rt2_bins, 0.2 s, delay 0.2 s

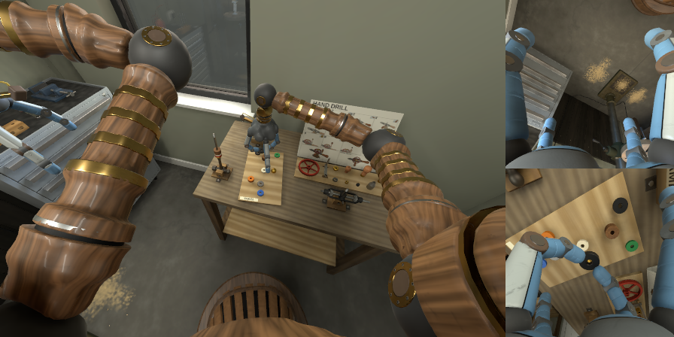R 709 -116 132, 0 0 -100, 7 -100 0, 24, tips 0 -23 163, 125 0 173, 0 21 163, -124 0 173. L 490 532 427, 5 1 -100, -56 -83 -4, 195, tips 0 110 179, 110 0 179, 0 -110 179, -110 0 179. Camera 113 -8 761, 61 -7 -79, -10 -99 0

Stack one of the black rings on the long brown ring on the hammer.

0 126 153 155 128 128 128 243 128 128 128 126 128 128 128 128 128 130 128 128 128 128 128 128 128 128 0 128 128 128 128 128 128 128 128 128 128 128 128
